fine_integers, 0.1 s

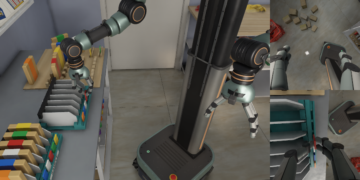R 444 -265 95, -7 5 -100, -81 58 9, 0, tips 0 -9 145, 12 8 147, -12 8 147. L 204 309 221, 16 16 -98, 21 -97 -12, 126, tips 0 75 145, 12 -74 147, -12 -74 147. Base. Camera 724 472 741, -47 -60 -65, -78 62 0
44450,-26482,9456,14168,-27531,-1165,20,0,-927,14528,1151,763,14686,-1151,843,14661,20388,30864,22120,-29740,-3051,-2592,12610,0,7513,14545,1151,-7407,14654,-1151,-7407,14654,0,0,0

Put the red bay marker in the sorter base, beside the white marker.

44312,-26680,9474,14160,-27538,-1168,0,0,145,14084,1151,-82,14331,-1152,97,14384,20360,30833,22139,-29738,-3051,-2605,12610,0,7514,14545,1151,-7409,14653,-1152,-7409,14653,-4,-21,0
